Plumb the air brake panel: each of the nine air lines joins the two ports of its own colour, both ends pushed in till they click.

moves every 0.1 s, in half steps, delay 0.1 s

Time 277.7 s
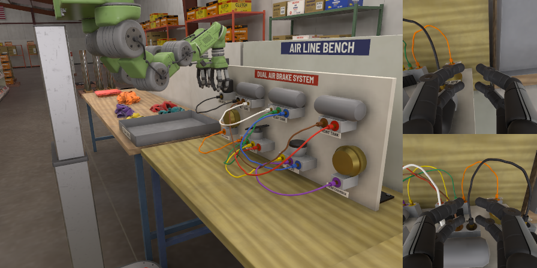C516 R519551615503600501459500591018t519483646i518517646m482517647r482483646e475507551 L501554675502600500469500595019t519518646i518483647m482483646r482517646e442510625

hold
B499500500
B490500500
B475500500
B459500500
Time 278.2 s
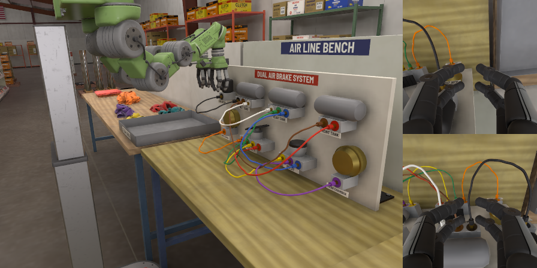C516 R519551614503600501459500591018t519483646i518517646m482517647r482483646e474507550 L500555675502600500469500595019t519518646i518483647m482483646r482517646e441510625

B450500499
B447500499
B450499500
B460499500
B476500500
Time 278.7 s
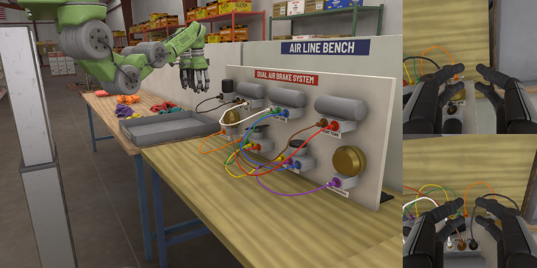C516 R491549600504600502459500591018t519483646i518517646m482517647r482483646e448507537 L473553660503600501469500595019t519518646i518483647m482483646r482517646e415510611

hold
hold
hold
hold
hold
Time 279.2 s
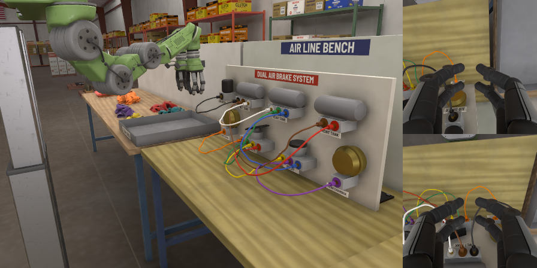C516 R492552600502600501459500591018t519483646i518517646m482517647r482483646e446507537 L473555661501600500469500595019t519518646i518483647m482483646r482517646e414510611

hold
hold
hold
hold
hold
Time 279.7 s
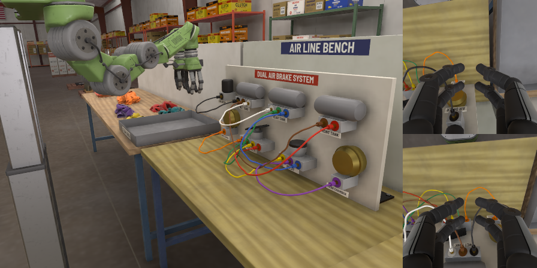C516 R489550599503600502459500591018t519483646i518517646m482517647r482483646e446507536 L471554659502600501469500595019t519518646i518483647m482483646r482517646e413510611

hold
hold
hold
hold
hold
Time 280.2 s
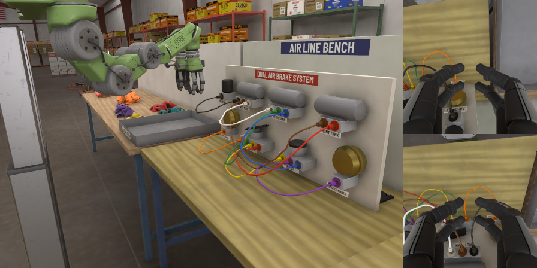C516 R490551600503600502459500591018t519483646i518517646m482517647r482483646e446507536 L472554660502600500469500595019t519518646i518483647m482483646r482517646e413510611

hold
hold
hold
hold
hold
